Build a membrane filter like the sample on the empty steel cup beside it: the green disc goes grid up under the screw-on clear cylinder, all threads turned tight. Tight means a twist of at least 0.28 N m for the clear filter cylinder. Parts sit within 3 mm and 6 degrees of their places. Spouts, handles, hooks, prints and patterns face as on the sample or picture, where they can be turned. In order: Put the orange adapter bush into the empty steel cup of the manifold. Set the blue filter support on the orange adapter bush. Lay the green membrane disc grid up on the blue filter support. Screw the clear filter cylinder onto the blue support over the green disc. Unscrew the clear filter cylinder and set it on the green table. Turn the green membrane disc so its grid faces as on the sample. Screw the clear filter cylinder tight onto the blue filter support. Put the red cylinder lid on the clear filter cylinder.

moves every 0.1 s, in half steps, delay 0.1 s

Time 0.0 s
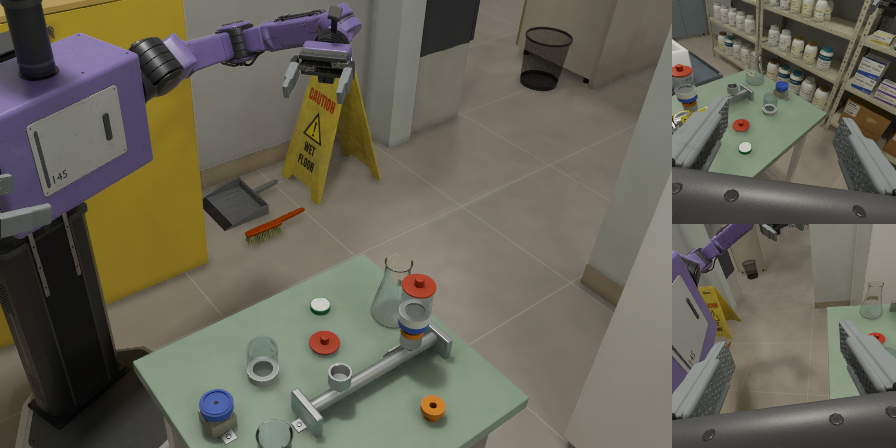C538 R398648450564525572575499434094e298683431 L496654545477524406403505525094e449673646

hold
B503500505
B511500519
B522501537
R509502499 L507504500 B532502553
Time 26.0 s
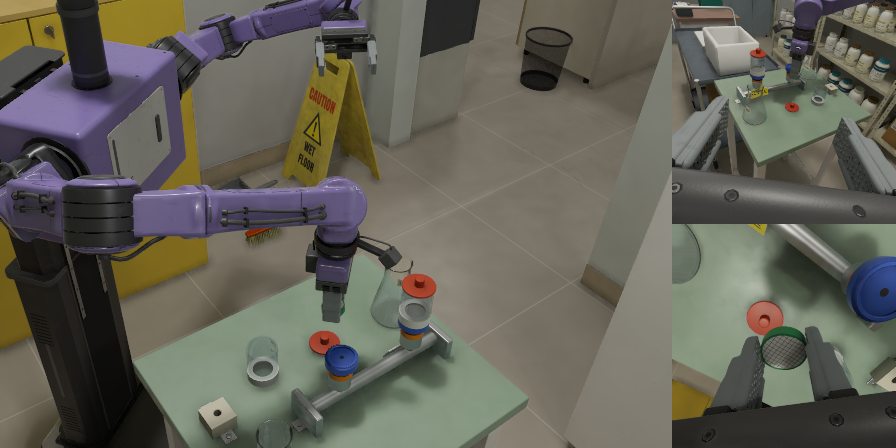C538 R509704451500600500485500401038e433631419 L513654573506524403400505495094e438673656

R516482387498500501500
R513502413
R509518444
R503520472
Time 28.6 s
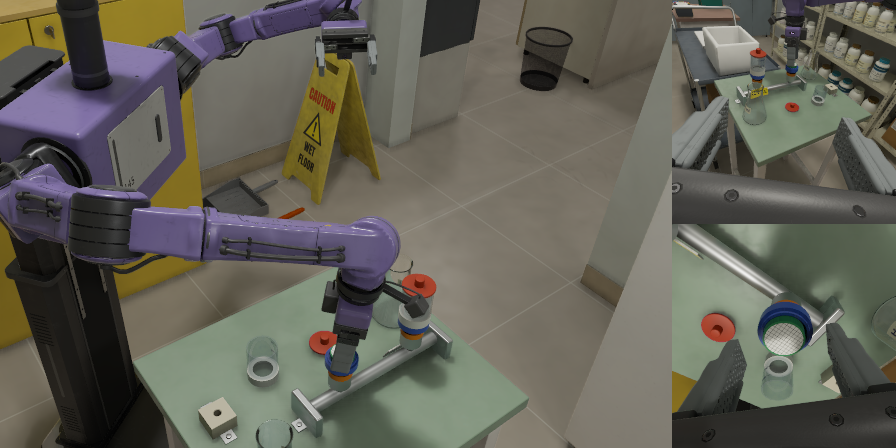C538 R511702434488599505491504400072e435633420 L514654573506524403400505495094e438673656

R444486521498432494500e452468476
R433498527498426494500
R429504528500424494500
R428510531502422493500
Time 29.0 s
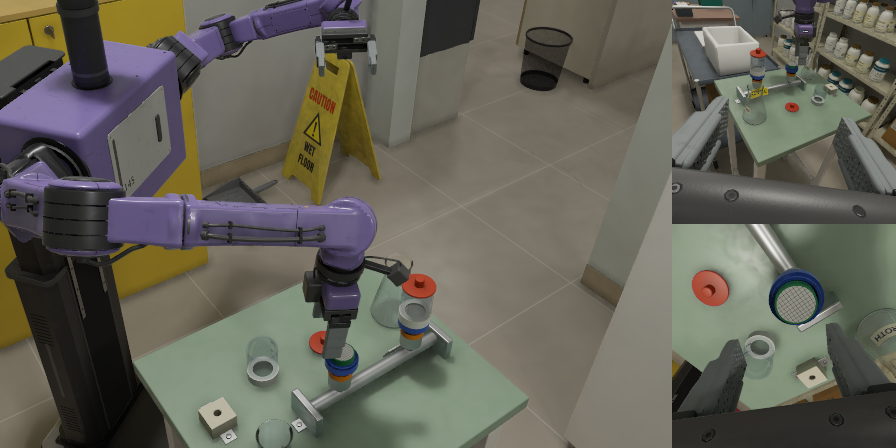C538 R502700438491600500530503405072e426628415 L513654573506524403400505495094e439673656

R430514530502422493500
R430518530502422495500
R432520530502422495500
R434526529505422496500
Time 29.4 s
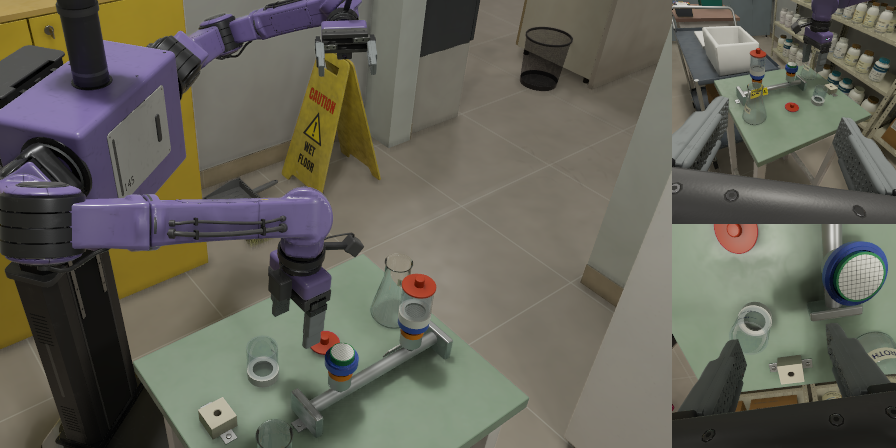C538 R490703443496600497570501429072e417628410 L513654573506524403400505495094e438673656

R439532527505424496500
R453538522505434496500
R469538515503448497500
R484528508504468499500
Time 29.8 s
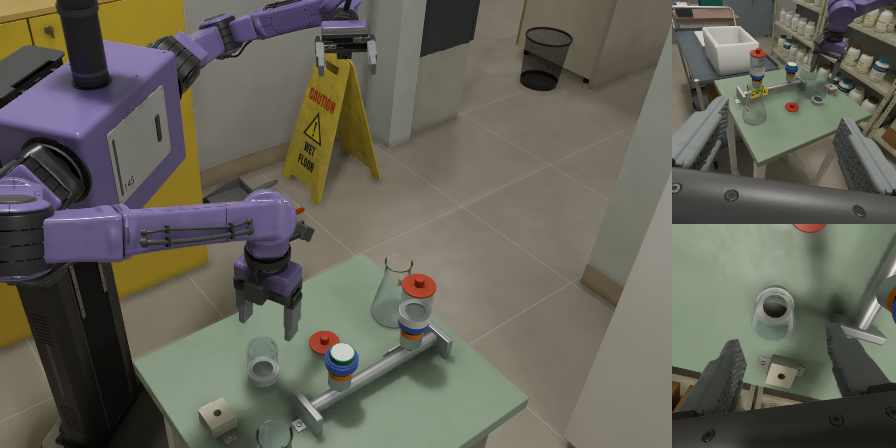C538 R480708447500600499594500465072e411631406 L513654573506524403400505495094e438673656

hold
hold
hold
R500500500500500500500
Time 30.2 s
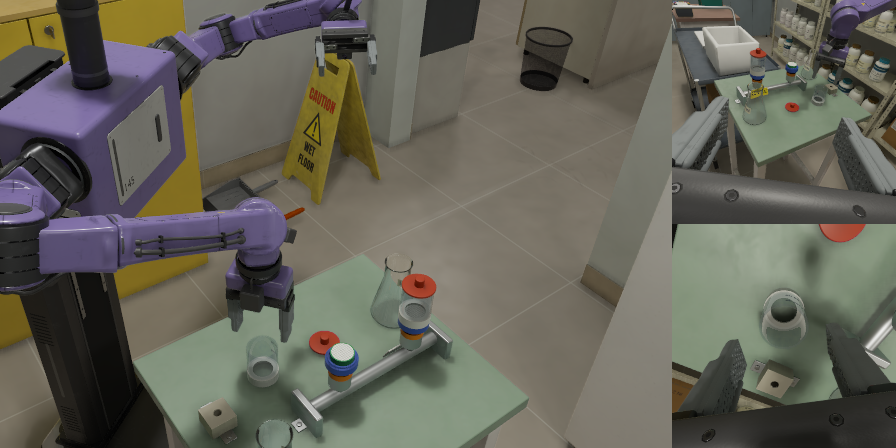C538 R479711448500600500597500475072e410632405 L513654573506524403400505495094e438673656

hold
R500510500
R500526500
R500550500
R500568500498500501500
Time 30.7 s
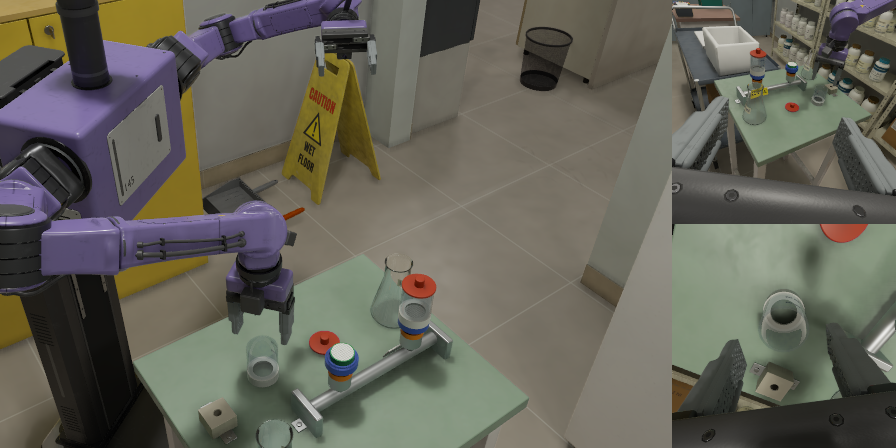C538 R479715448500600500597500475072e412633405 L513654573506524403400505495094e438673656

R500572500
R500562500
R500542500
hold
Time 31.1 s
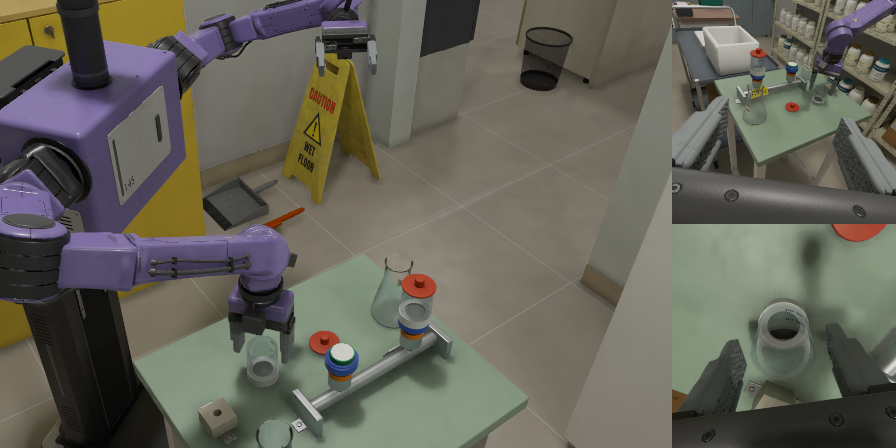C538 R479726448499600499597501475072e415637405 L514654573506524403400505495094e438673656

R500506500499500498474
hold
hold
hold
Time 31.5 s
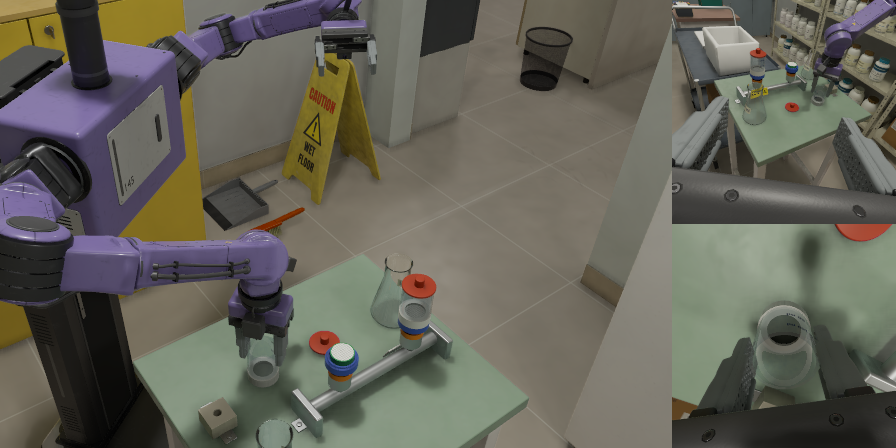C538 R479726448500600499597500475052e416637405 L513654573506524403400505495094e438673656

R500490500500496500500 L501504489500500500482
R500474500500490500494 L499512471500498500500
R500446500501474502500 L495526442501496502500
R500416500501454502500 L492538414501492502500
R507394496501434502500 L491546393503490501500
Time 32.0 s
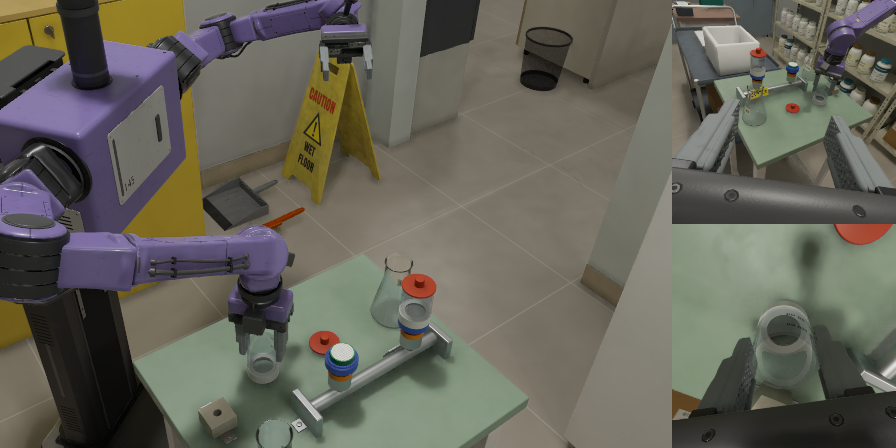C538 R479721448500600499599500484052e413634405 L513656567507524403400505493076e439672656

R518380492500422500500 L489552381503488501500
R538382483500416500500 L490554377503488501500
R563394474501414502500 L491556374501488502500
R585414463501414502500 L491556374501488502500
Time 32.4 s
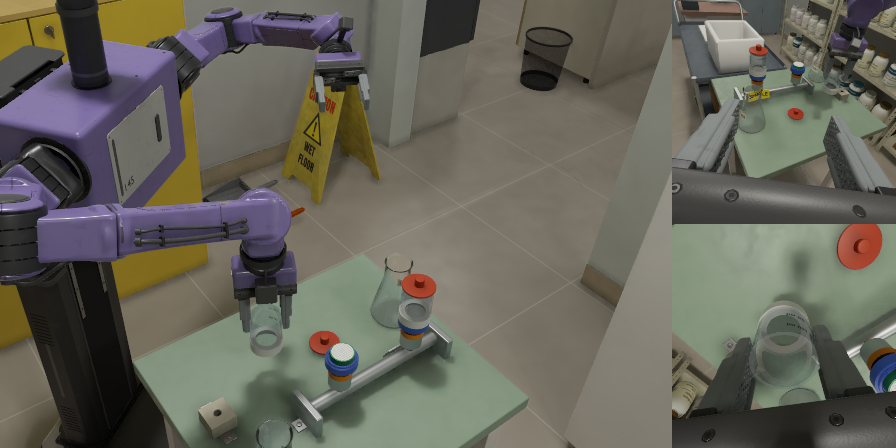C538 R483701446500600500596500529052e411627408 L512665547513526404401504487076e445665655

R603434456501414502500 L493556374501488502500
R610454452500414500500 L491556374501488502500
R610472452499418498500 L491558374503488501500
R593492458499428498500 L491558374503488501500
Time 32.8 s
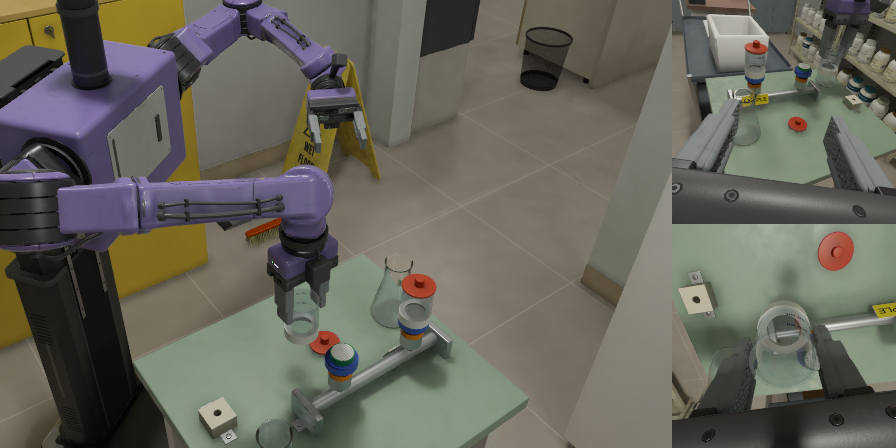C538 R500690439499600500570501571052e422624415 L510674525519526405402503481076e459651648

R567512469499444498500 L490558372503488501500
R538522481499462498500 L488556373501488502500
R516518490 L488556373500488500500e596438360
L488554373500488500500e585450346
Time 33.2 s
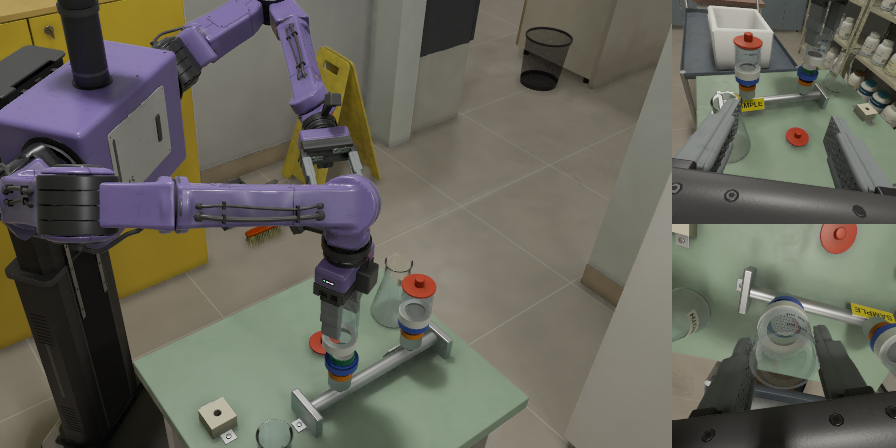C538 R511692434500600500543500590052e429627419 L509686501526528408404502474076e477639628

L488554373501488502500
R500500500 L488554373501488502500
L490556372501488502500
L491556374503488501500
